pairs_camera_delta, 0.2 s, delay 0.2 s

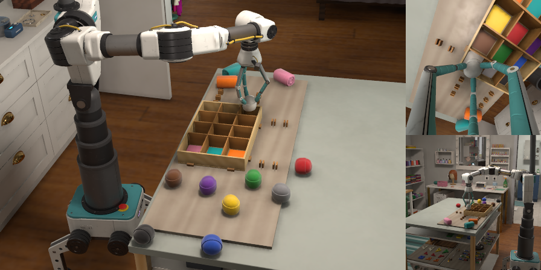R 169 -133 2047, 5 83 56, -97 -11 23, 38, tips 0 -25 199, 22 12 199, -22 13 199. Base. Camera 1158, -4 -83 -56

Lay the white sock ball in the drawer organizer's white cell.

position x=+1 y=+39 z=+25 rotation rx=-0.1 ry=+0.0 rz=+0.0 grip=-15 thumb thumb_x=+0 thumb_y=+9 thumb_z=-2 index index_x=-14 index_y=-7 index_z=-4 middle middle_x=+13 middle_y=-7 middle_z=-4 | base forward=+0 left=+0 turn_left=+0.0
